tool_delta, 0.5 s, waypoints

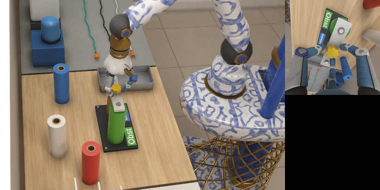R 17 1002 1046, 0 100 0, -100 0 -7, 44, tips 0 -30 147, 26 15 147, -26 15 147. Base. Camera 1212, 7 70 71, 99 -11 0

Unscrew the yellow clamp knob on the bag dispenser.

R500500499500500626501t500500499i500500500m501499499 B500500500
